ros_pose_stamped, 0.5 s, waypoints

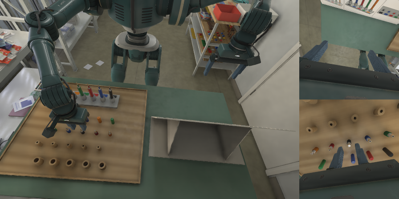R 610 -161 868, 0 -1 -100, 1 -100 1, 32. L 393 396 1043, 0 0 -100, 0 -100 0, 110. Base. Camera 842 98 1420, -60 3 -80, -7 99 9
right_pose: {position: {x: 0.6104, y: -0.1608, z: 0.8679}, orientation: {x: 1.000, y: 0.006, z: -0.002, w: 0.004}}
right_gripper: {position: 0.0324}
left_pose: {position: {x: 0.3931, y: 0.3962, z: 1.0433}, orientation: {x: -1.000, y: 0.000, z: 0.000, w: 0.000}}
left_gripper: {position: 0.1100}
base: {forward: 0.0000, left: 0.0000, turn_left: 0.000}

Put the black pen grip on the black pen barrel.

right_pose: {position: {x: 0.6106, y: -0.1605, z: 0.8263}, orientation: {x: 1.000, y: 0.006, z: -0.003, w: 0.004}}
left_pose: {position: {x: 0.3931, y: 0.3962, z: 1.0432}, orientation: {x: -1.000, y: 0.000, z: 0.000, w: 0.000}}
base: {forward: 0.0000, left: -0.0001, turn_left: 0.000}
